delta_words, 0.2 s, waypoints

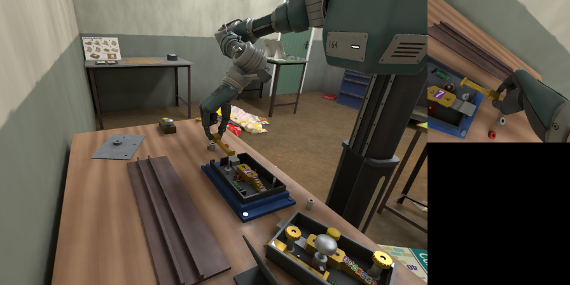R 14 269 586, 2 100 -5, -91 0 -41, 4, tips 15 34 124, 16 60 125, 7 45 63, -10 42 56, -22 42 51. Base. Camera 361, 2 45 89, 100 -4 0

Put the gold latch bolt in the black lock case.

R right 5 down 13 near 28 tipaway 0 close 4t505536483i507466482m500500500r500500500l500500500 B500500500
